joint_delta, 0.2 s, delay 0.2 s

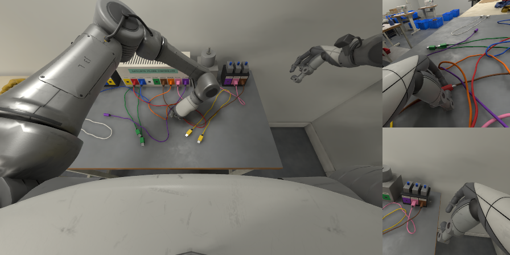R joints 106 107 -115 116 -95 35 -124, 531 -392 1048, 9 33 -94, 96 -26 0, 13, tips 16 30 122, 18 71 123, 7 47 80, -11 44 71. L joints 94 14 -116 78 -75 92 37, 506 72 827, 29 28 -91, 70 -71 0, 1, tips 18 -39 120, 19 -64 122, 7 -47 69, -11 -44 62. Torso joints 711. Base. Head 0 62. Camera 120 -3 1390, 47 0 -88, 0 -100 0

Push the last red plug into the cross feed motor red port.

R500501500500500500500499t500500500i499500500m500500500r500500499 L554539528551528534504499t500496499i501505499m500499499r500498499 B500500500
